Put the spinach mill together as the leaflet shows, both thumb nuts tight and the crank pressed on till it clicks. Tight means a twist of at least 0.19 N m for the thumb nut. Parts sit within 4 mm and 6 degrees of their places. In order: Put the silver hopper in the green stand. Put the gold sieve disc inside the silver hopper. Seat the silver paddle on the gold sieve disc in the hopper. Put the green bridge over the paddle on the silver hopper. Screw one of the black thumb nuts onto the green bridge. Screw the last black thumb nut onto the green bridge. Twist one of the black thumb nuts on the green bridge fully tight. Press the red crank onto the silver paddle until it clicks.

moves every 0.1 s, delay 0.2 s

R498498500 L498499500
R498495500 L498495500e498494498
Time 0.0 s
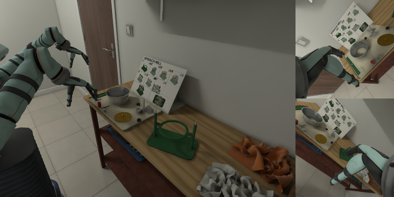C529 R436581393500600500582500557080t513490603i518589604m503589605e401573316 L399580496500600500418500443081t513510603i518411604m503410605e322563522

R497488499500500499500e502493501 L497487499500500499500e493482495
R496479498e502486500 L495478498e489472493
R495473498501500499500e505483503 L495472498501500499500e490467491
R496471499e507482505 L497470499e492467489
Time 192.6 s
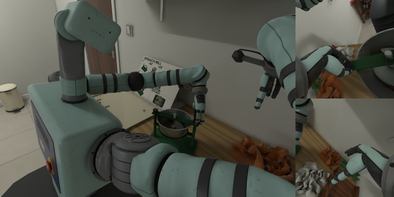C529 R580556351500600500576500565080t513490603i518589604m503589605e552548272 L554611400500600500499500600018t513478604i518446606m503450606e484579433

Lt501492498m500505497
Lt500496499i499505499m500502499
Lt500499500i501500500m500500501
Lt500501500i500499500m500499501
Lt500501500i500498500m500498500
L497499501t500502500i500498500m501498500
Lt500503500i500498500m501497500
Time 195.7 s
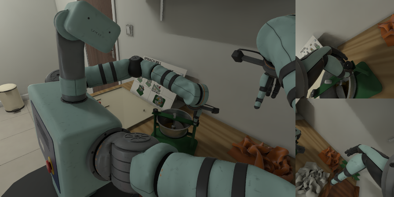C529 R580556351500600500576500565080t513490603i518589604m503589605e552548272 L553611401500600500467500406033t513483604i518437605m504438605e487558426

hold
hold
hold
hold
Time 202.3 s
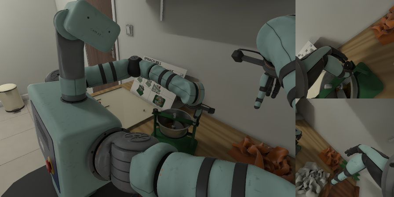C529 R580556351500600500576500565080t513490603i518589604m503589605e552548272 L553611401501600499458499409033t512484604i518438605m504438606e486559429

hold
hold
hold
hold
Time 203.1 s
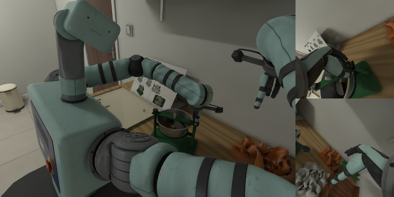C529 R580556351500600500576500565080t513490603i518589604m503589605e551548272 L553611401500600500474500403033t512484604i518438605m504438606e487556423

Lt500496500i500505500m500506500
Lt500501500i500505500m500506500
Li500505500m500506500
Li500501500m500506500
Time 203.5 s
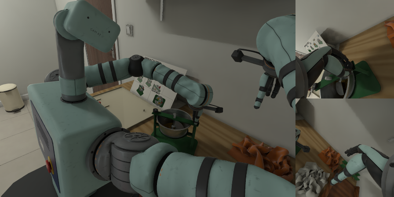C529 R580556351500600500576500565080t513490603i518589604m503589605e552548272 L553611400500600500474500403024t513480604i518444605m504444606e487556423

Lt501495499i500502499m500501499
Lt501489498i499506498m500502498
Lt501486497i499508497m500502497
Lt501490498i499506498m500503498
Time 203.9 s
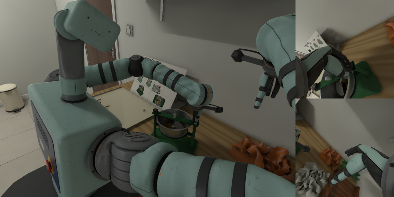C529 R580556352500600500576500565080t513490603i518589604m503589605e552548272 L553611401500600500474500403021t513481604i518446605m504449606e487556423

Li500507498m500504499
L498498500500510500500
L498499500500529500500t501490498
L498499500500543500500
L499499500500547500500t500489497i499509497m500504498
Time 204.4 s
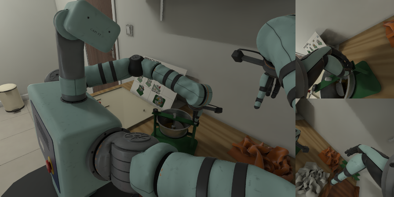C529 R580556351500600500576500565080t513490603i518589604m503589605e552548272 L553611401500600500468500405019t513479604i518446605m504448605e487557425

L499499500499546500500t500488497i499510497m500505498
L498499499499546500500
L498499499500547500500
L498499499500548500500t500488497
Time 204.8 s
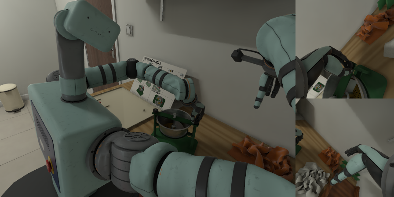C529 R580556352500600500576500565080t513490603i518589604m503589605e551548272 L553611401499600500416499447018t513478604i518446605m503449605e480567441

L498499499499547500500
L498499500499547500500
L498499500499547499500
L498499500499546500500
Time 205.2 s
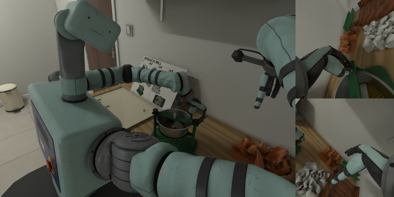C529 R580556352500600500576500565080t513490603i518589604m503589605e551548272 L554611400499600501401499516018t513478604i518446605m503448605e473577450

L498499500499546500500
L498498500499547500500
L497498500499547500500
L497499500500547500500
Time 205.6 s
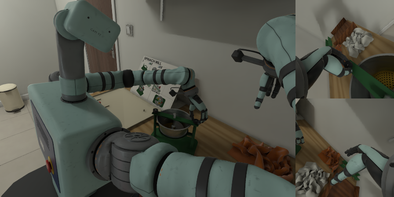C529 R580556351500600500576500565080t513490603i518589604m503589605e551548272 L554611400500600501436499577018t513478604i518446605m503448605e475582448

L497499500500536500500
L497498500500517500500
hold
hold
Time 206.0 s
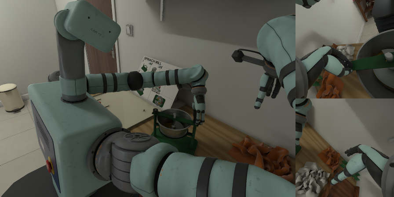C529 R580556351500600500576500565080t513490603i518589604m503589605e551548272 L553611400500600499496501600018t513478604i518446605m503448605e484578433

hold
Lt500494499i500505499m500503499
Lt501500500i500501500m500501500
Lt500501500i500499500m500499500
Lt500502500i500498500m500498500
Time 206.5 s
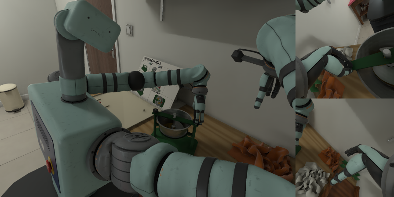C529 R580556351500600500576500565080t513490603i518589604m503589605e551548272 L553611400500600500500500600019t512478604i518445606m503448606e485577432

Lt500502500i500498500m500498500
Lt500503500i500497500m500497500
Lt500505500i500494499m500490499
Lt500503500m501491499
Lm501494499
Li500499500
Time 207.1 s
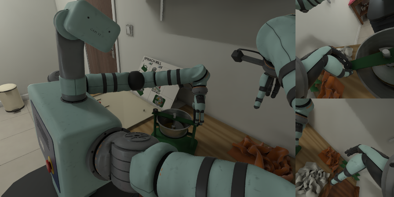C529 R580556352500600500576500565080t513490603i518589604m503589605e551548272 L553611400500600500500500600030t512483604i518440605m503441605e485577432

L498499500500489500500
L499499500500470500500m500501500
L498498502500458499500
L497498502500454499500t501500500
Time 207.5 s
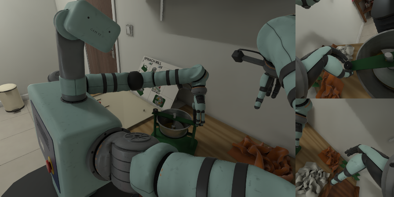C529 R580556351499600500576500565080t513490603i518589604m503589605e551548272 L553611400500600500486500599034t512484604i518438605m504437605e484578434

L498499500499453500500e482503524
L499498499499453499500
L498498499500454499500
L498498500500454500500
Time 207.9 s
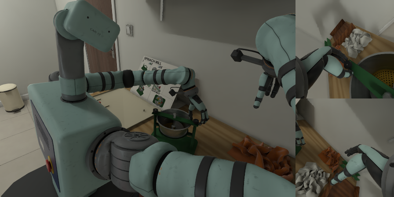C529 R580556352500600500576500565080t513490603i518589604m503589605e551548272 L553611400499600501425499566033t513484604i518438605m504438605e474582448

L498498501499453500500e506484496
L498498500499453499500
L498499500500453500500
L499498500500453500500
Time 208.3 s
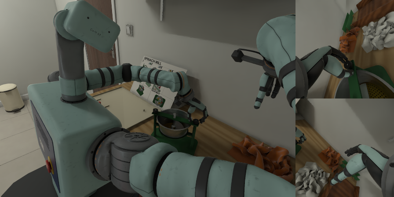C529 R580556351500600500576500565080t513490603i518589604m503589605e551548272 L553611400499600500400499501033t513484604i518438605m504438605e473574451

L499498499501453500500
L498498500501453500500
L497498500501455500500
L497498500500457501500
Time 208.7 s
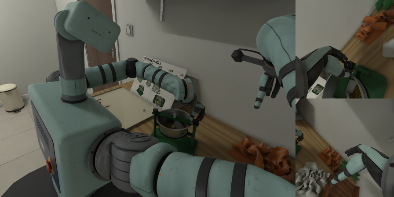C529 R580556351500600500576500565080t513490603i518589604m503589605e552548272 L553611400500600500424500435033t513484604i518438605m504438605e481565440

L498497500500466501500
L498497499500481500500
L498498499500492500500
hold
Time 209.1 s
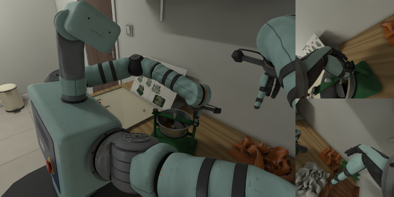C529 R580556351500600500576500565080t513490603i518589604m503589605e552548272 L553611400500600500471500404033t513484604i518438605m504438605e487556425

hold
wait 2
L498498500
hold
hold
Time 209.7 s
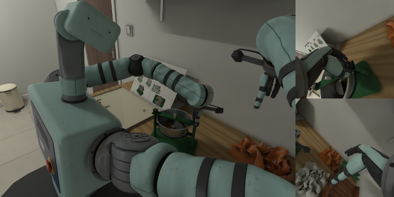C529 R580556351500600500576500565080t513490603i518589604m503589605e552548272 L553611400500600500474500403033t513484604i518438605m504438605e488556422

Lt500498500i500502500m500502500
L498499501500500499500t500495500i500504500m500504500
Li500504500
Lt500496500i500504500m500504500
Lt500501500i500504500m500504500
Li500504500m500504500
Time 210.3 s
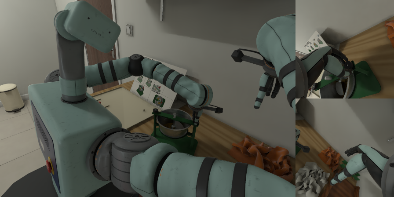C529 R580556351500600500576500565080t513490603i518589604m503589605e552548272 L553611401500600500474500403027t513481604i518441605m504441605e487556423

Li500504500m500504500
L498498500500503500500i500504500m500504500
L498498500500520500500i500499500m500504500
L499499500500538500500i500499500m500504500
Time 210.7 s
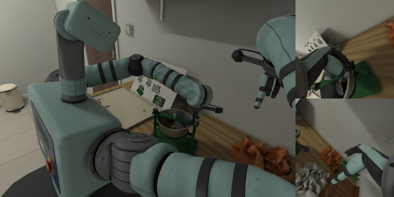C529 R580556351500600500576500565080t513490603i518589604m503589605e552548272 L553611401500600500474500403024t513482604i518445605m504446605e487556423

L499499500500545500500t500498500i500502500m500499500
L498499500500546500500t500493499i500506499m500500499
L499499499499547500500t501488498i500509498m500502499
L499499499499547500500t501487497i499511497m500504499
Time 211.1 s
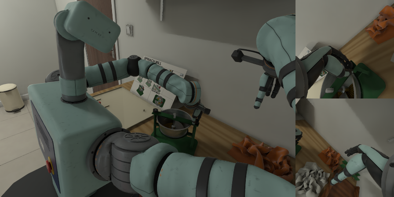C529 R580556352500600500576500565080t513490603i518589604m503589605e552548272 L553611401500600500433500426022t513481604i518444606m504449605e483561436

L498499499499547500500
L498499499500547500500t501488497i499512497m500504499
L498499499500547500500i500512496
L498499499499546500500
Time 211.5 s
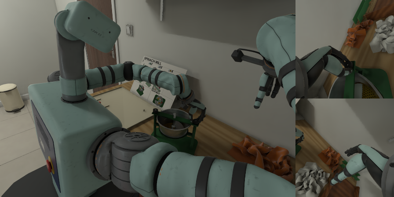C529 R580556352500600500576500565080t513490603i518589604m503589605e551548272 L553611401499600500401499489018t513478604i518445606m503449605e475572449

L498499499499546500500
L497499500500547500500
L497499500500547500500
L497498500500547500500
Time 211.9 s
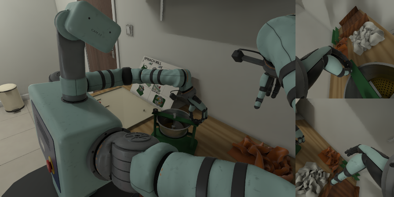C529 R580556351500600500576500565080t513490603i518589604m503589605e551548272 L554611400500600500418500557017t512478604i518446606m503449605e473580451

L497498500500547500500
L497498500500544500500
L496498500500527500500
hold
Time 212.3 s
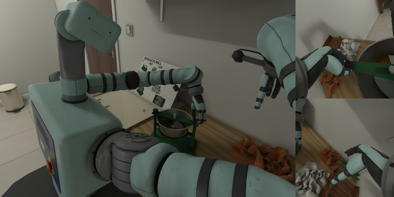C529 R580556351500600500576500565080t513490603i518589604m503589605e551548272 L554611400500600500476500597017t512477604i518445606m503449605e481580439

L497498501501501500500
hold
Lt503488497m500505498
Lt503491498i499509497m500504498
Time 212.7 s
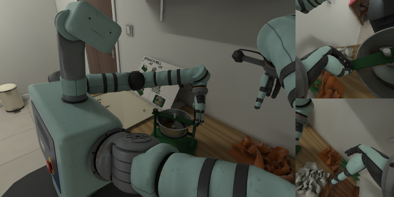C529 R580556351500600500576500565080t513490603i518589604m503589605e552548272 L554611400500600499500501600017t512477604i518446606m503449605e485577432

Lt501497499i500503499m500501499
Lt500501500i500499500m500499500
Lt500501500i500499500m500498500
Lt500502500i500498500m500498500
Lt500503500i500498500m500498500
Lt500506500i500494500m500493500
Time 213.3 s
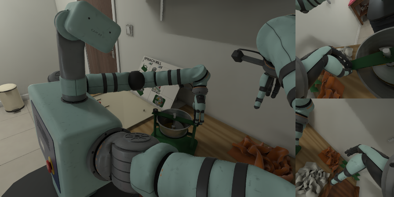C529 R580556352500600500576500565080t513490603i518589604m503589605e552548272 L553611400500600499500501600021t512479604i518443606m503447605e485577432

Lt501504500m501490500
Lm501491500
Lm501496500
L498498500500497500500i499500499
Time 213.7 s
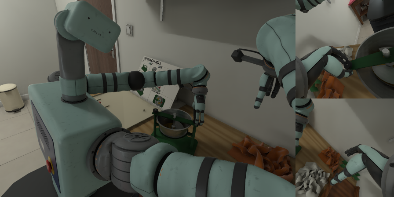C529 R580556352500600500576500565080t513490603i518589604m503589605e552548272 L553611400500600500500500600032t512483604i518438606m503439605e485577432

L498498500500480500500m500501500
L498499501500463500500
L497499502500455499500
L497498501500453499500
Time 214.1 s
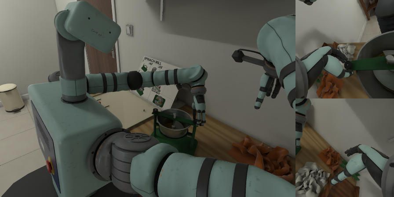C529 R580556351499600500576500565080t513490603i518589604m503589605e552548272 L554611400499600500479499598034t513484604i518438605m504437605e483579436

L498498500499453500500
L499498499499454499500e489492514
L498499499500454499500
L498499500499453500500
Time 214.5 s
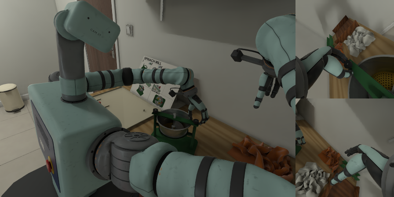C529 R580556352500600500576500565080t513490603i518589604m503589605e551548272 L553611401499600501420499560034t513484604i517438605m504438605e474579450

L498498500499454500500
L498498500500454499500
L499498500500453499500
L499498500500453500500
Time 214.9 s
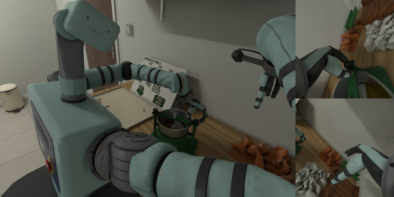C529 R580556352500600500576500565080t513490603i518589604m503589605e551548272 L553611401500600500400500493034t513484604i517438605m504438605e474572450

L498498500500453501500
L497498500501453501500
L498497500501455500500
L498497499501461500500
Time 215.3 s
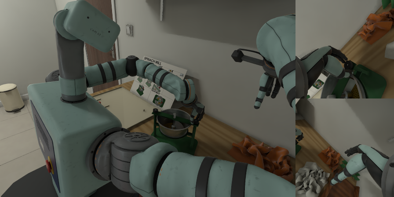C529 R580556351500600500576500565080t513490603i518589604m503589605e551548272 L553612401500600499430499429034t513484604i517438605m504438605e481562439

L497498499500474500500
L498498500500487500500
L498498500
hold
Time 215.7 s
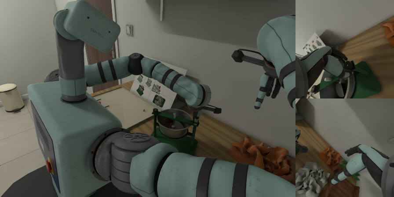C529 R580556351500600500576500565080t513490603i518589604m503589605e552548272 L553611401501600500472500404034t513484604i517438605m504438605e487555424

hold
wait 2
Lt500496500i500504500m500505500
hold
Lm500505500
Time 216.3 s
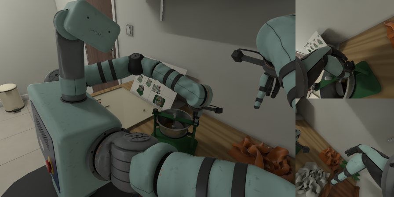C529 R580556351500600500576500565080t513490603i518589604m503589605e552548272 L553611400500600500474500404034t513484604i517438605m504438605e487554422

Lt500497500i500503500m500505500
Lt500497500i500503500m500505500
Lt500502500i500503500m500505500
Li500503500m500505500
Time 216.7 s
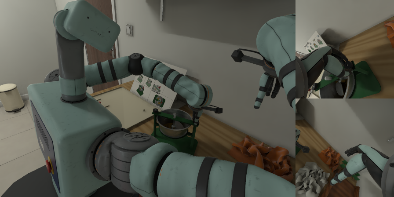C529 R580556351500600500576500565080t513490603i518589604m503589605e552548272 L553611400500600500474500404025t513480604i517442605m504443605e487554422

Lt500502500i500503500m500505500
Li500504500m500501500
Lt500499500i500499500m500501499
L498499500500510500500t501494499i500502499m500502498
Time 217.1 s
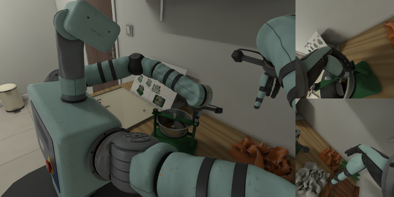C529 R580556352500600500576500565080t513490603i518589604m503589605e552548272 L553611401500600500474500404023t513482604i517445605m504448606e487554422

L498499500500529500500t501492499i500503499m500503499
L498499500499542500500i500503499
L499499500499546500500i500504499
L499499500500547500500t499493499i500505499m500504499
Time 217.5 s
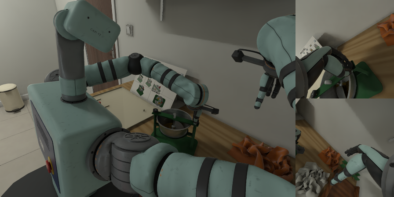C529 R580556351500600500576500565080t513490603i518589604m503589605e551548272 L553611401500600500454500411020t513480604i517445605m503449605e486556428

L499499500500547500500t499492498i500506498m500504498
L499499499500546500500t499490498i500507498
L498499499499546500500t499489497i500508498m500504498
L498499500499547500500
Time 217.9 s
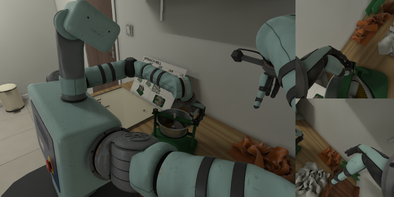C529 R580556352500600500576500565080t513490603i518589604m503589605e551548272 L553611401500600500407500463019t514479604i518445605m503449605e478567445

L498499500499547500500m501505498
L498499500499546500500
L498499499499546500500e506519490
L498498499500547500500
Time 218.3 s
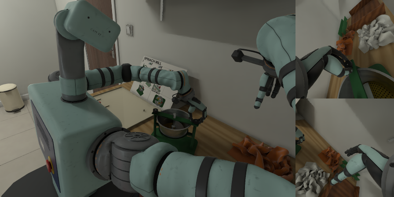C529 R580556352500600500576500565080t513490603i518589604m503589605e551548272 L553611401500600501406499533018t513477604i518445605m503449605e472576452

L497498499500547500500
L497499499500547500500
L497498500500547500500
L497498500500536500500
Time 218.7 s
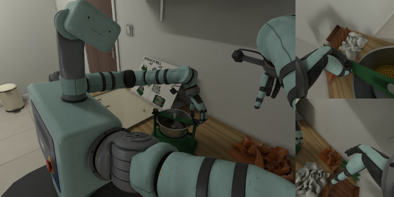C529 R580556351500600500576500565080t513490603i518589604m503589605e551548272 L554611400500600501451500587018t513477604i518445605m504449605e477581445

L497499500500516500500
hold
L496498501501500500500
hold
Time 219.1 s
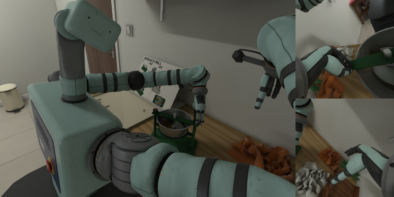C529 R580556351499600500576500565080t513490603i518589604m503589605e551548272 L554611400500600499499501600018t513478604i518445605m504449605e485577432

hold
hold
Lt500495499i499504499m500503499
Lt500499500i500499500m500501500
